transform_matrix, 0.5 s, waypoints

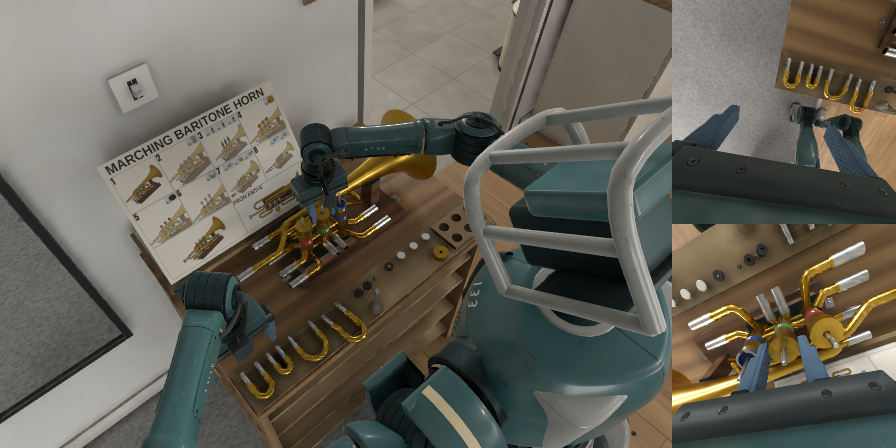R 547 0 172, 0 0 -100, 18 98 0, 36. L 349 328 247, 1 0 -100, 0 -100 0, 110. Base. Camera -20 396 1037, 48 -37 -80, -64 -77 -3
right matrix: -0.984 0.178 -0.001 0.547 0.178 0.984 0.002 0.000 0.002 0.002 -1.000 0.172; gripper: 0.036
left matrix: 1.000 0.000 0.008 0.349 0.000 -1.000 -0.004 0.328 0.008 0.004 -1.000 0.247; gripper: 0.110
base: 0.000 0.000 0.000

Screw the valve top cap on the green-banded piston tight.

right matrix: -0.261 0.965 0.001 0.546 0.965 0.261 0.001 0.001 0.001 0.002 -1.000 0.173; gripper: 0.031
left matrix: 1.000 0.000 0.008 0.349 0.000 -1.000 -0.005 0.329 0.008 0.005 -1.000 0.247
